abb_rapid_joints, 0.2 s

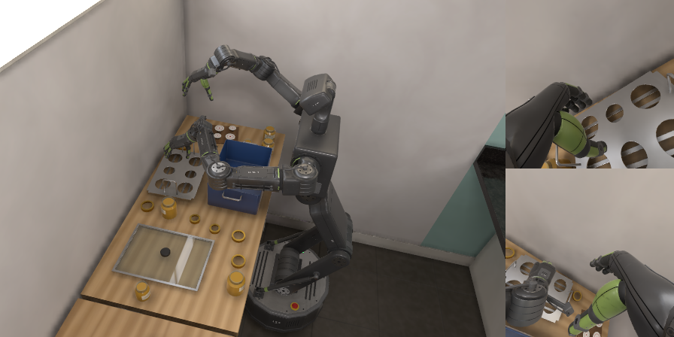R joints 117 17 -75 74 -103 98 -126, 546 -57 454, 0 0 -100, 100 0 0, 96, tips 15 -12 123, 21 106 124, 4 106 125, -13 107 122, -28 104 102. L joints 85 12 -85 76 45 -79 73, 622 7 157, 7 1 -100, -99 -10 -7, 69, tips 15 -5 125, 21 -89 126, 4 -90 125, -12 -89 122, -28 -91 109. Torso joints 466. Base. Camera 101 1281 1348, 10 -73 -68, -97 -21 9
T_ROB_R: MoveAbsJ [117.1,17.4,-75.3,73.8,-102.5,98.5,-125.8], vmax, fine, tool0;
T_ROB_R: g_MoveTo 96.0;
T_ROB_R: Set_thumb [14.9,-12.0,123.1];
T_ROB_R: Set_index [21.1,105.6,124.2];
T_ROB_R: Set_middle [3.9,106.3,125.3];
T_ROB_R: Set_ring [-12.5,106.7,121.6];
T_ROB_R: Set_little [-28.1,104.4,102.2];
T_ROB_L: MoveAbsJ [84.6,11.8,-85.0,76.2,44.9,-78.9,72.8], vmax, fine, tool0;
T_ROB_L: g_MoveTo 69.3;
T_ROB_L: Set_thumb [15.3,-5.3,124.6];
T_ROB_L: Set_index [20.9,-88.8,125.7];
T_ROB_L: Set_middle [4.1,-90.4,125.4];
T_ROB_L: Set_ring [-12.5,-89.5,121.6];
T_ROB_L: Set_little [-27.9,-90.9,108.6];
Set_torso [466.0];
Set_base [0.0,0.0,0.0];

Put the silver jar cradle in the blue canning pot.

T_ROB_R: MoveAbsJ [116.9,17.6,-75.3,74.3,-102.6,98.4,-125.5], vmax, fine, tool0;
T_ROB_L: MoveAbsJ [83.9,10.0,-87.0,73.1,43.8,-76.3,74.0], vmax, fine, tool0;
T_ROB_L: g_MoveTo 60.4;
T_ROB_L: Set_thumb [15.2,-9.7,124.6];
T_ROB_L: Set_index [21.0,-86.2,125.7];
T_ROB_L: Set_middle [4.1,-88.3,125.3];
T_ROB_L: Set_ring [-12.5,-89.2,121.6];
T_ROB_L: Set_little [-27.9,-90.7,108.7];
Set_torso [468.7];
